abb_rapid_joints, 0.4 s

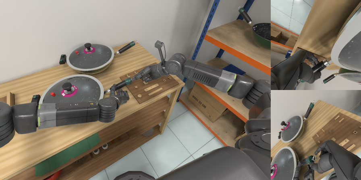R joints 41 60 -51 102 72 -43 96, 512 -209 154, 14 88 -45, 73 -40 -55, 17, tips 15 24 125, 15 69 125, 6 43 74, -10 40 66, -21 39 59. L joints 75 8 -112 92 8 -50 -53, 520 -111 105, 97 -25 -2, 13 44 89, 24, tips 15 -27 124, 24 -66 125, 7 -65 125, -10 -43 55, -22 -42 51. Torso joints 385. Base. Head -22 50. Camera 64 -32 633, 60 -24 -77, -38 -93 0
T_ROB_R: MoveAbsJ [41.4,59.8,-51.5,102.5,72.3,-43.2,96.1], vmax, fine, tool0;
T_ROB_R: g_MoveTo 16.8;
T_ROB_R: Set_thumb [14.9,24.5,124.5];
T_ROB_R: Set_index [14.8,69.1,125.1];
T_ROB_R: Set_middle [6.4,43.4,74.1];
T_ROB_R: Set_ring [-9.9,40.3,66.0];
T_ROB_R: Set_little [-21.5,39.0,59.4];
T_ROB_L: MoveAbsJ [75.0,7.6,-112.4,91.6,8.1,-50.3,-52.7], vmax, fine, tool0;
T_ROB_L: g_MoveTo 23.8;
T_ROB_L: Set_thumb [14.7,-26.9,124.0];
T_ROB_L: Set_index [23.9,-66.0,125.4];
T_ROB_L: Set_middle [7.1,-65.5,125.4];
T_ROB_L: Set_ring [-10.0,-43.1,55.5];
T_ROB_L: Set_little [-21.9,-41.9,50.9];
Set_torso [385.4];
Set_base [0.0,0.0,0.0];
Set_head [-22.0,49.9];

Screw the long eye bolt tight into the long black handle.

T_ROB_R: MoveAbsJ [36.8,62.6,-54.9,100.3,86.0,-17.2,56.5], vmax, fine, tool0;
T_ROB_R: g_MoveTo 16.9;
T_ROB_R: Set_thumb [15.2,24.4,124.5];
T_ROB_R: Set_index [14.5,69.1,125.0];
T_ROB_R: Set_middle [6.3,43.2,74.6];
T_ROB_R: Set_ring [-9.9,40.4,66.0];
T_ROB_R: Set_little [-21.3,38.9,59.4];
T_ROB_L: MoveAbsJ [75.0,7.7,-112.4,91.6,8.1,-50.2,-52.7], vmax, fine, tool0;
T_ROB_L: g_MoveTo 9.1;
T_ROB_L: Set_thumb [15.7,-41.8,120.0];
T_ROB_L: Set_index [23.4,-60.5,124.0];
T_ROB_L: Set_middle [6.4,-55.3,121.4];
T_ROB_L: Set_ring [-10.3,-42.6,55.6];
T_ROB_L: Set_little [-21.5,-41.9,50.9];
Set_base [0.0,0.1,0.0];
